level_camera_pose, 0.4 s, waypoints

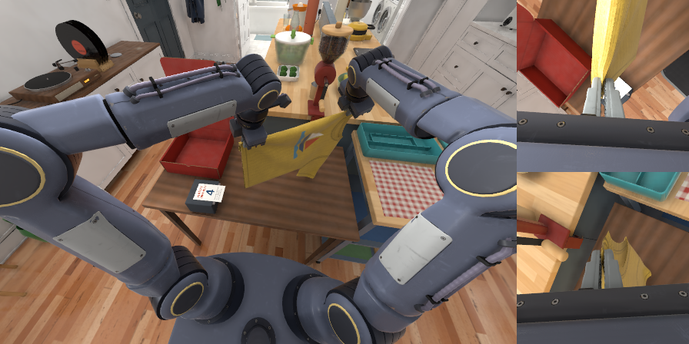R 315 350 536, 29 82 50, 38 38 -84, 4. L -38 353 382, -15 93 34, 38 37 -85, 4. Base. Camera 687, 0 79 61, 100 0 0
R579587384529582550538538416004 L491588345485593534538537415004 B500500500

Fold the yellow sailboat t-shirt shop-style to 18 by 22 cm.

R584582381537579548520544412005 L490583360490590543520544412006
